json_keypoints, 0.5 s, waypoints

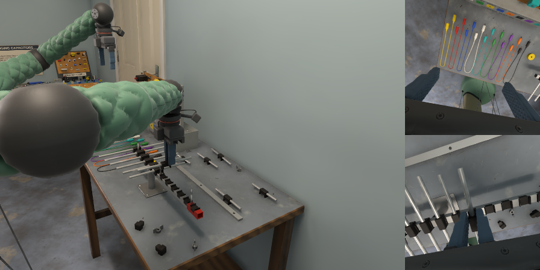R 727 -11 158, 1 0 -100, 35 -94 0, 15. L 491 535 368, 0 0 -100, 47 -88 0, 110. Camera 674 -834 577, 17 91 -38, 98 -17 3
{"right": {"points": [726.6, -11.0, 278.4, 721.2, 5.3, 158.4, 733.5, -27.3, 158.5]}, "left": {"points": [490.8, 534.6, 488.2, 521.0, 477.4, 368.0, 460.4, 592.4, 368.4]}}

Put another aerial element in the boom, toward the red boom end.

{"right": {"points": [720.3, -9.6, 256.3, 716.4, -0.1, 136.4, 724.3, -18.5, 136.3]}, "left": {"points": [491.7, 534.8, 487.7, 521.9, 477.6, 367.5, 461.4, 592.7, 367.9]}}
